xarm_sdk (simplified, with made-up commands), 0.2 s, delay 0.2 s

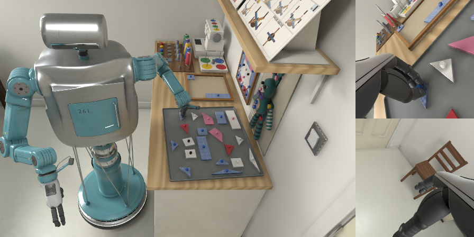R 422 -185 47, 0 0 -100, 100 0 0, 96, tips 15 -12 123, 21 106 124, 4 106 125. L -7 473 28, 0 0 -100, 94 -35 0, 6, tips 15 -36 125, 24 -58 126, 6 -57 126. Base. Camera 1007 38 986, -69 28 -67, 32 95 6
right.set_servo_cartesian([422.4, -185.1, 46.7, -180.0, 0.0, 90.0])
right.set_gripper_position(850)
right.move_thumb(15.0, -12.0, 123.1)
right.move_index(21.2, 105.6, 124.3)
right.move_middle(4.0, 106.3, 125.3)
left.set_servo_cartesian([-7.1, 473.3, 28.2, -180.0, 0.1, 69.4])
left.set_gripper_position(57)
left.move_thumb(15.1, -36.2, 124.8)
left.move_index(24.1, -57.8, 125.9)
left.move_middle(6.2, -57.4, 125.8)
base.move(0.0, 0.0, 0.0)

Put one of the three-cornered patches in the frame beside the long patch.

right.set_servo_cartesian([422.4, -184.9, 46.6, -180.0, 0.0, 90.0])
left.set_servo_cartesian([-9.9, 479.4, 54.7, -180.0, 0.1, 68.9])
left.set_gripper_position(0)
left.move_thumb(15.9, -42.4, 123.4)
left.move_index(23.6, -55.6, 125.2)
left.move_middle(6.1, -54.5, 124.1)
